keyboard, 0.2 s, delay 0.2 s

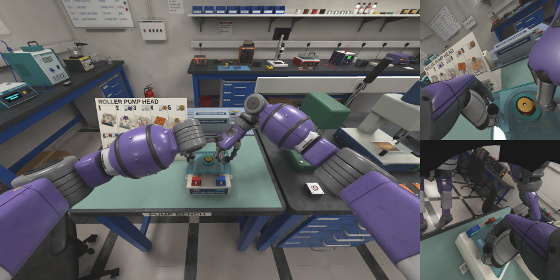R 68 418 363, 0 100 -1, -90 -1 -43, 24, tips 15 27 125, 24 66 126, 6 66 125, -10 40 66. L -79 413 364, -1 100 0, 41 1 -91, 29, tips 15 -25 124, 24 -70 125, 6 -69 125, -10 -41 66. Base. Head 0 41. Camera 545, 0 66 75, 100 0 0

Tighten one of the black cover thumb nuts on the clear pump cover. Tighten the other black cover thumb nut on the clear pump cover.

R> e3 x7 index 0 -2 0 middle 0 -3 0 L> e5 x6 thumb 0 4 0 index 0 2 0 middle 0 4 0
